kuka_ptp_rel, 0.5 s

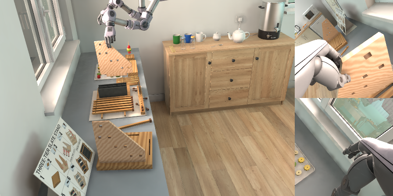R joints -6 1 139 0 -91 0, 400 -277 396, 8 -2 -100, 100 0 8, 96, tips 15 -12 123, 26 105 124, 5 106 125, -16 106 122, -40 102 103. L joints 34 7 79 -25 -93 53, 597 414 403, 0 0 -100, -47 -88 0, 5, tips 15 -35 124, 21 -56 126, 5 -56 125, -12 -42 56, -28 -39 51. Torso joints 697. Base. Camera 1162 2330 1083, -35 -79 -50, -90 43 -6

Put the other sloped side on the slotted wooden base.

R: PTP_REL {A1 -0.27, A2 0.44, A3 0.18, A4 0.24, A5 0.01, A6 0.29}
L: PTP_REL {A1 -0.25, A2 -0.11, A3 0.26, A4 -0.05, A5 -0.11, A6 0.03}
L: GRIP(0.0)
SET_base({forward 44.1, left 60.5, turn_left 1.58})
